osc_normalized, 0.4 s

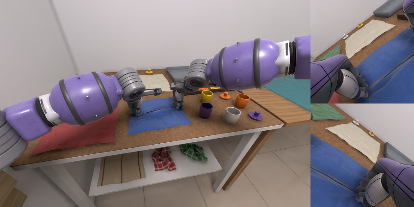R 655 -210 21, 1 0 -100, 100 0 1, 0, tips 16 35 124, 22 48 125, 7 46 123, -12 47 121. L 647 -27 17, 3 0 -100, -100 0 -3, 0, tips 14 -36 126, 21 -46 124, 3 -46 125, -13 -47 122. Base. Head -12 35. Camera 212 -18 366, 80 -16 -58, -20 -98 0

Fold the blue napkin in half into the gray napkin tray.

[-0.002, 0.000, 0.083, 0.000, 0.000, 0.000, 1.00, 0.000, 0.000, 0.000, 0.000, 0.000, 0.000, 0.000, 0.000, 0.000, 0.000, 0.000, 0.000, -0.002, 0.003, 0.104, 0.000, 0.000, 0.000, 1.00, 0.000, 0.000, 0.000, 0.000, 0.000, 0.000, 0.000, 0.000, 0.000, 0.000, 0.000, 0.000, 0.000, 0.000, 0.000, 0.000, 0.000]
